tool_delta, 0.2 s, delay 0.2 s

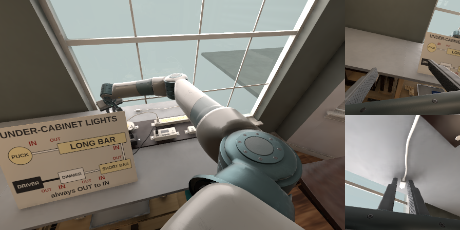R -406 548 667, -36 83 42, -76 0 -65, 26. L -613 294 -186, -23 35 91, 88 -32 35, 128. Base. Head -50 41. Camera 567, 0 65 76, 100 0 0

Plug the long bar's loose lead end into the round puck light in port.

R500500503500500500474 L500500500500500500500 B500500500
